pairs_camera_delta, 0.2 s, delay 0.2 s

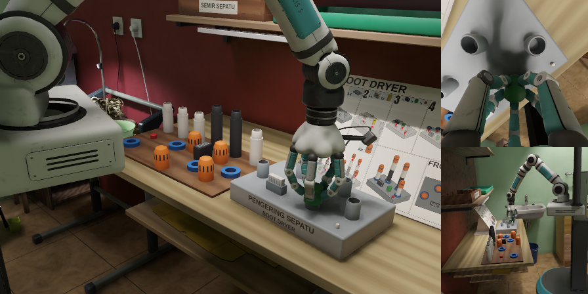R 195 88 852, -1 93 37, -86 18 -47, 32, tips 0 -24 146, 23 -8 146, 14 20 146, -14 19 146, -22 -7 146. Base. Camera 1254, 1 -93 -37

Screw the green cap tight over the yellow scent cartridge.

position x=+1 y=+0 z=+0 rotation rx=+0.1 ry=-0.2 rz=-0.2 grip=+1 thumb thumb_x=+0 thumb_y=-1 thumb_z=+0 index index_x=+1 index_y=+0 index_z=+0 middle middle_x=+1 middle_y=+0 middle_z=+0 ring ring_x=+0 ring_y=+1 ring_z=-1 little little_x=+0 little_y=-1 little_z=+0 | base forward=+0 left=+0 turn_left=+0.0
